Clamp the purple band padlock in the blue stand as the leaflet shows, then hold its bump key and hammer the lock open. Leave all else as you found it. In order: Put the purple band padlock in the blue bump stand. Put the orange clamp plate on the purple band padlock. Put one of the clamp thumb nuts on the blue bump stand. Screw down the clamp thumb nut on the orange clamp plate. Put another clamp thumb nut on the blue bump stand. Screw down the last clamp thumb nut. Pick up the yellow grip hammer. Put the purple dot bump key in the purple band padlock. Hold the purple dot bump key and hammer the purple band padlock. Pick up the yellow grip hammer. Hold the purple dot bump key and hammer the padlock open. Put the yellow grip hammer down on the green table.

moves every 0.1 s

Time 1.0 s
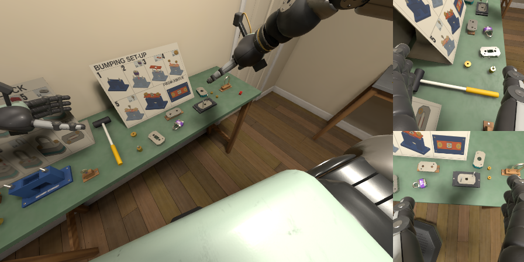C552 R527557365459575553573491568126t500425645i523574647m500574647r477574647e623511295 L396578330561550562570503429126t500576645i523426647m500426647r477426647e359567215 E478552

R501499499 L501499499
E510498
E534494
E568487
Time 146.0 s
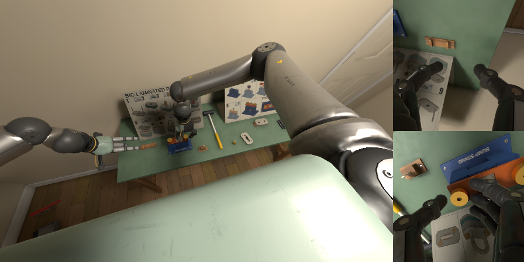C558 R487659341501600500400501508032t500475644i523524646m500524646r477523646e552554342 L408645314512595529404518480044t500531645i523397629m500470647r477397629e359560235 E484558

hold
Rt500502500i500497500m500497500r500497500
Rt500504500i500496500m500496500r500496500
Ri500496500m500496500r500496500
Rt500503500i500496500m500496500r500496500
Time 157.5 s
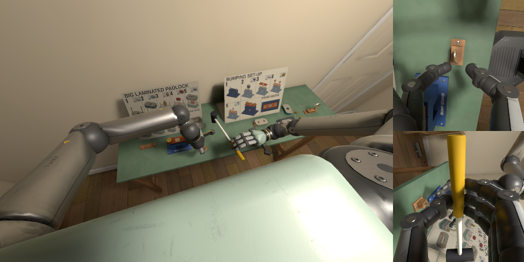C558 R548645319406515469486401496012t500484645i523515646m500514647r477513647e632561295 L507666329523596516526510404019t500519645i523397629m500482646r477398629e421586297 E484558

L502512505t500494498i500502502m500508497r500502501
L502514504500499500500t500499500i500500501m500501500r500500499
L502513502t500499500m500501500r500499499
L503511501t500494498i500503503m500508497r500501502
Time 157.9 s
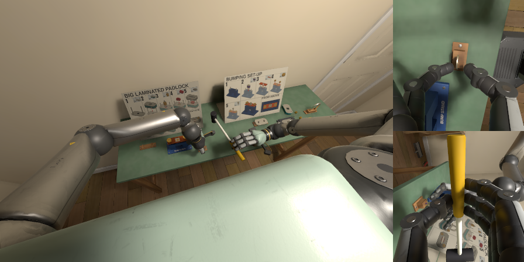C558 R548645319406515469486401496012t500484645i523515646m500514647r477513647e632561295 L508672331522596515526509404013t500517644i523397629m500485646r477398629e423589296 E484558

L501508501501500500500t500500501i500500499m500499501r500499500
L500504500t500499500i500499499m500501500
Lt500495498i500501500m500506498r500503502
Lt500501500i500496496m500498501r500500499
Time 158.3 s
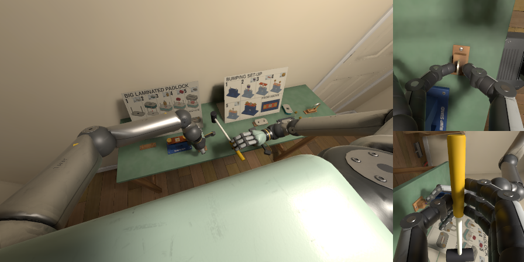C558 R548645319406515469486401496012t500484645i523515646m500514647r477513647e632561295 L509675332522596516526510404007t500514644i523401632m500489645r477399630e424590296 E484558

L499499498t500502501i500496496r500499499
Rt500521490r500490496 Li500496496
Li500496496
Lt500498500m500502500
Lt500495500m500504500
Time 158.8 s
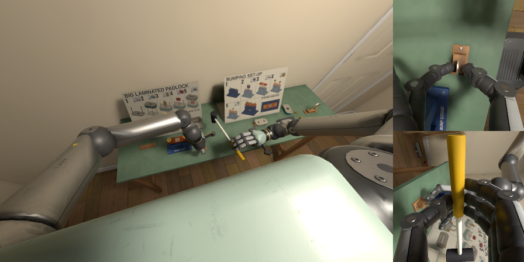C558 R548645319406515469486401496012t500484645i523515646m500514647r477513647e632561295 L509675332522596516526510404011t500515645i523402633m500486646r477397629e424590296 E484558

Lm500504500
Lt500496500m500504500
Lt500495500m500504500
Lm500504500
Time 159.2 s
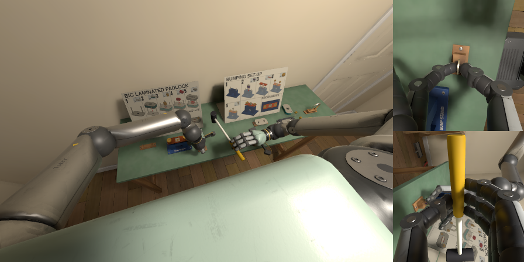C558 R548645319406515469486401496012t500484645i523515646m500514647r477513647e632561295 L509675332522596516526510404001t500510645i523402633m500491646r477397629e424590296 E484558

Rm500483492 Lt500496500m500505500
Lt500497498i500496496m500506497
Lt500489494i500498498m500518490r500505504
Lt500481489i500501501m500529481r500506505
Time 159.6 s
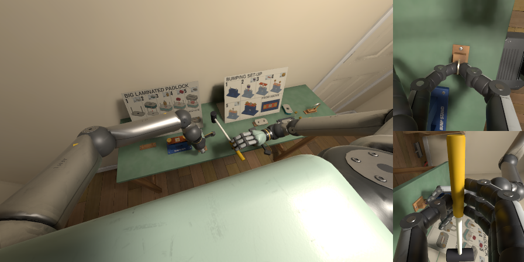C558 R548645319406515469486401496011t500484645i523515646m500514646r477513647e632561295 L509675332522596516526510404000t500508644i523402634m500493646r477398630e424590296 E484558

Lt500479488i500504503m500531480r500506505
Li500505504r500506505
L500494499i500505504r500506505
L500483499i500505504r500507505
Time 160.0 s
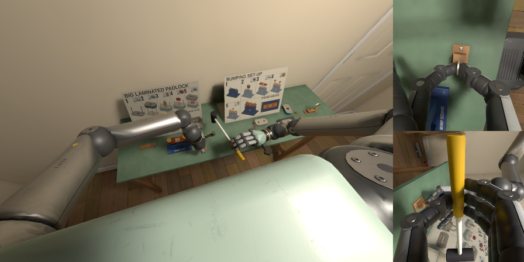C558 R548645319406515469486401496011t500484645i523515646m500514646r477513647e632561295 L509674332522596516526510404000t500507644i523407638m500494646r477406636e424590296 E484558

L498472499500501499500i500503502r500507504
L493463499500502499500
L482459499500504498500r500505503
L466459499500507497500i500499499r500507504
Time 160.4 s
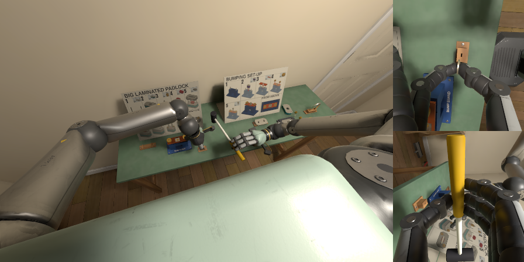C558 R548645319406514469486401496011t500484645i523515646m500514646r477513647e632561295 L505659332525596516524510403000t500507644i523413641m500494646r477413641e418584297 E484558

L455463498499507496500e454479491
L449466497e452468490
L452476500499499500500e461470490
L456488507500496503500e474480491
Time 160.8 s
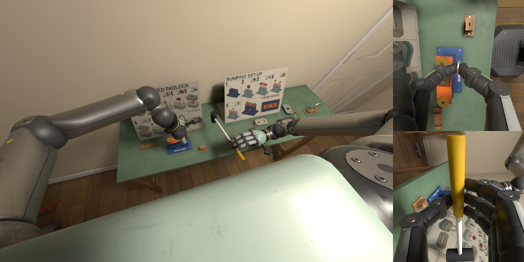C558 R548645319406515469486401496011t500484645i523515646m500514646r477513647e632561295 L486645332528595514519509402000t500507644i523415643m500494646r477419644e399572293 E484558

L465502511500495505500r500502501
L473511513500494505500
Rm500483492r500491497 L483517509500496504500
L492517504501498502500
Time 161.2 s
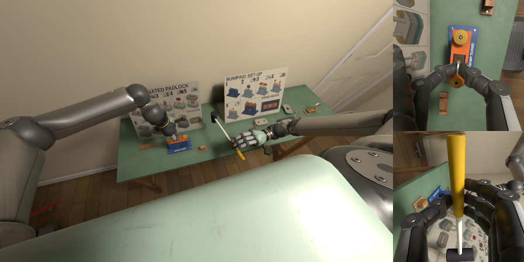C558 R548645319406515469486401496011t500484645i523515646m500514646r477513647e632561295 L474649337521597516525510404000t500507644i523416643m500494646r477421645e395571290 E484558

L497513499
L499506498
hold
hold
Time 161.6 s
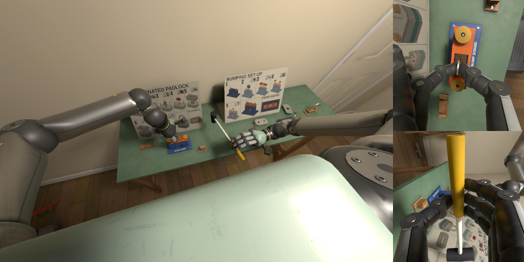C558 R548645319406515469486401496011t500484645i523514646m500514646r477513647e632561295 L473653337520596517526511404000t500507644i523416643m500494646r477421645e395573290 E484558

hold
L500500499498500498500
L500501499497500497500
L499502499498500498500
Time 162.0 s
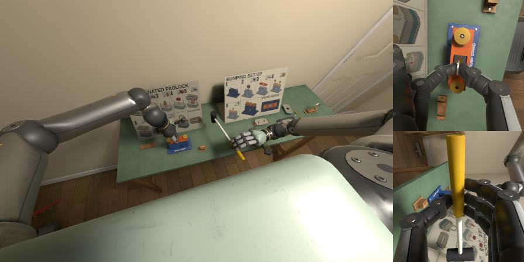C558 R548645319406515469486401496011t500484645i523514646m500514646r477513647e632561295 L474654337523596514526508404000t500507644i523416643m500494646r477421645e395574290 E484558

L499502498
L499501498
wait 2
L500500499
L500501499500500499500
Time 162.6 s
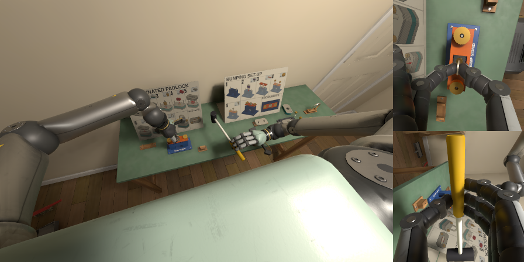C558 R548645319406515469486401496011t500484645i523514646m500514646r477513647e632561295 L474654337523596514526507404000t500507644i523416643m500494646r477421645e395574290 E484558

L499502500
L498501500
L499500498
L500500496
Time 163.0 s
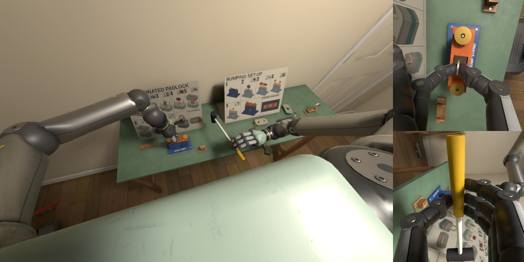C558 R548645319406515469486401496011t500484645i523514646m500514646r477513647e632561295 L473655338524596513526507404000t500507644i523416643m500494646r477421645e395575289 E484558

L499500498
Rm500482491 L498500500
L499499499
L500499497
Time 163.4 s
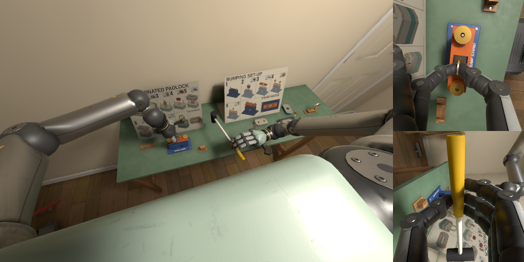C558 R548645319406515469486401496011t500484645i523514646m500513646r477513647e632561295 L473655337524596513526507404000t500507644i523416643m500494646r477421645e395575289 E484558

L500500498
L500500500
L500500499
L499500497
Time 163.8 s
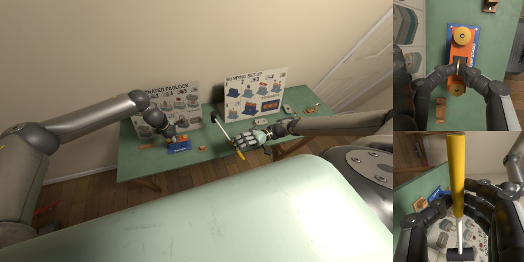C558 R548645319406515469486401496011t500484645i523514646m500513646r477513647e632561295 L473656337524596513526507404000t500507644i523416643m500494646r477421645e395575289 E484558

L498500498
L499501500
L500501499
L500501497
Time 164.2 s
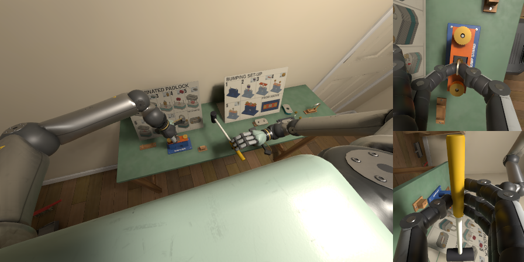C558 R548645319406515469486401496011t500484645i523514646m500513646r477513647e632561295 L473656338524596514526507404000t500507644i523416643m500494646r477421645e395575289 E484558

hold
L499502499
hold
hold
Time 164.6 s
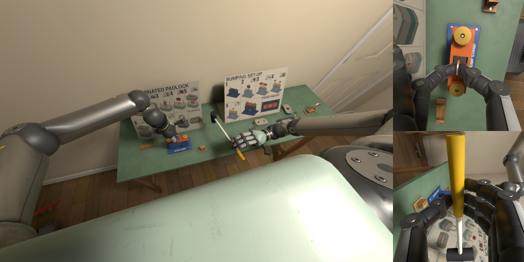C558 R548645319406515469486401496011t500484645i523514646m500513646r477513647e632561295 L473656338524596514526507404000t500507644i523416643m500494646r477421645e395575289 E484558

L499499498
L499497498
L499496499
L500494499
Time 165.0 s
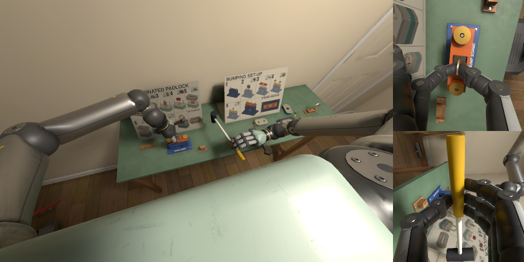C558 R548645319406515469486401496011t500484645i523514646m500513646r477513647e632561295 L473655337524596513526507404000t500507644i523416643m500494646r477421645e395575289 E484558

hold
hold
hold
hold
L499500498501499501500
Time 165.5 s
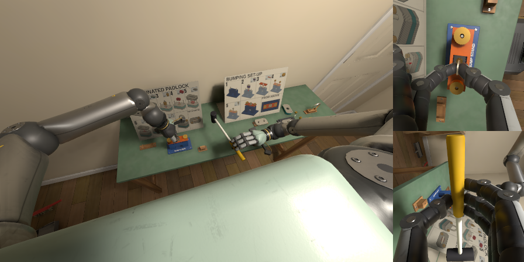C558 R548645319406515469486401496011t500484645i523514646m500513646r477513647e632561295 L473654337524596513526507404000t500507644i523416643m500494646r477421645e395575289 E484558

L499501498502499501500
L500502499
hold
L500501498
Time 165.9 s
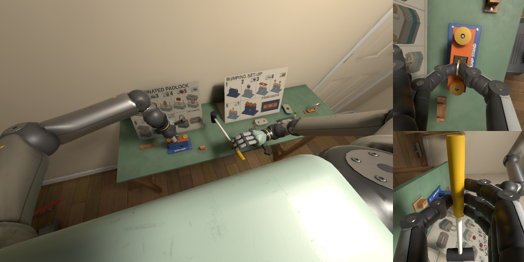C558 R548645319406515469486401496011t500484645i523514646m500513646r477513647e632561295 L473655338523596515527509404000t500507644i523416643m500494646r477421645e395575289 E484558

Rt500521491m500481491r500492498 L500500497
L499500498
L498499500
L499500499
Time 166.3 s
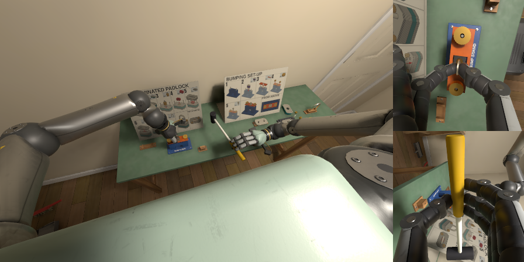C558 R548645319406515469486401496012t500484645i523514646m500513646r477512647e632561295 L473655337523596515527509404000t500507644i523416643m500494646r477421645e395575289 E484558

L500500498
hold
L500499500
L499500499
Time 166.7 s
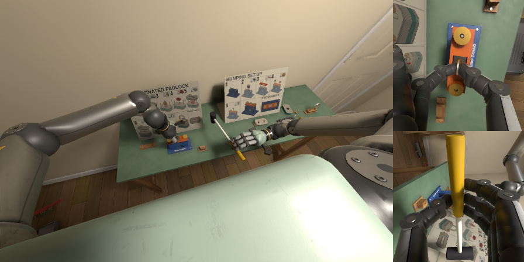C558 R548645319406515469486401496012t500484645i523514646m500513646r477512647e632561295 L474656337523596515527509404000t500507644i523416643m500494646r477421645e395575289 E484558

L499500497
L499500498
L499500500
L500500499
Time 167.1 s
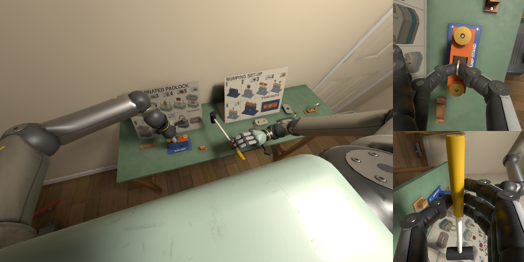C558 R548645319406515469486401496012t500484645i523514646m500513646r477512647e632561295 L474656337523596515527509404000t500507644i523416643m500494646r477421645e395576289 E484558

L500501497
hold
L499501499
hold
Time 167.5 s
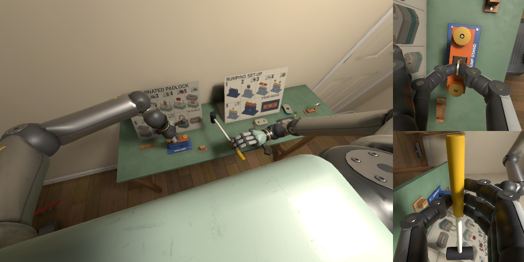C558 R548645319406515469486401496012t500484645i523514646m500513646r477512647e632561295 L474656337523596515527509404000t500507644i523416643m500494646r477421645e395576289 E484558

hold
hold
L499499498
L499496498
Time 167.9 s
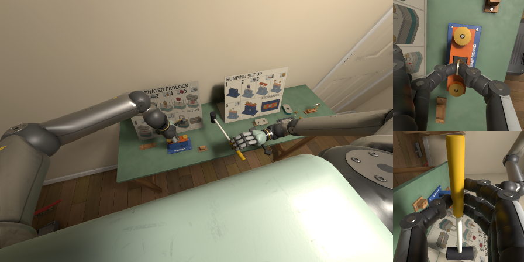C558 R548645319406515469486401496012t500484645i523514646m500513646r477512647e632561295 L474656337523596515527509404000t500507644i523416643m500494646r477421645e395576289 E484558

L499495499t500481490m500531480
L499494499
hold
hold
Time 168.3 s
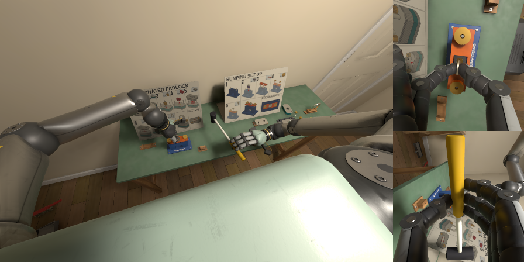C558 R548645319406515469486401496012t500484645i523514646m500513646r477512647e632561295 L474654337523596515527509404000t500507644i523416643m500494646r477421645e395575289 E484558

hold
L500500499
L500501499
L499502499
L498502499
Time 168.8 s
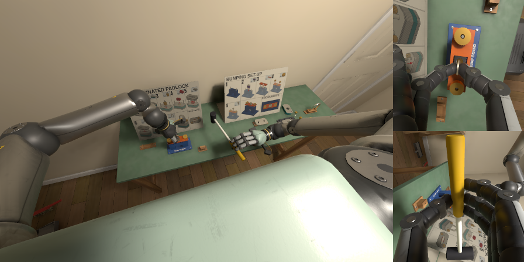C558 R548645319406515469486401496012t500484645i523514646m500513646r477512647e632561295 L474655337523596515527509404000t500507644i523416643m500494646r477421645e395575289 E484558

L499501498e500497501
L500500497
L500499498
L499499500
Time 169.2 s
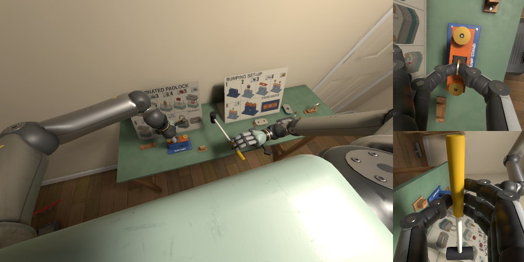C558 R548645319406515469486401496012t500484645i523514646m500513646r477512647e632561295 L474655337523596515527509404000t500507644i523416643m500494646r477421645e395575289 E484558

L499499499
hold
L499500498
L499500500
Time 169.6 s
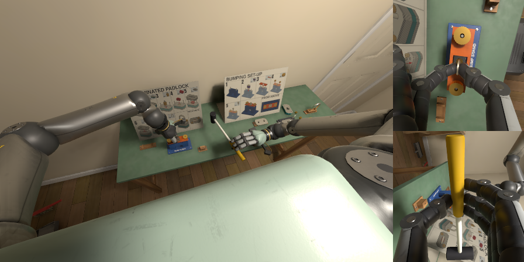C558 R548645319406515469486401496012t500484645i523514646m500513646r477512647e632561295 L473656337523596515527509404000t500507644i523416643m500494646r477421645e395575289 E484558

L499500499
L500500497
L499500498
L499500500
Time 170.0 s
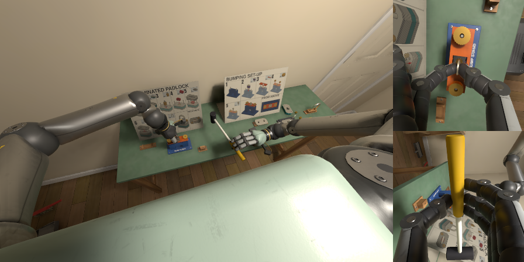C558 R548645319406515469486401496012t500484645i523514646m500513646r477512647e632561295 L473656337523596515527509404000t500507644i523416643m500494646r477421645e395575289 E484558

L499501499
L500501497
hold
L499501499
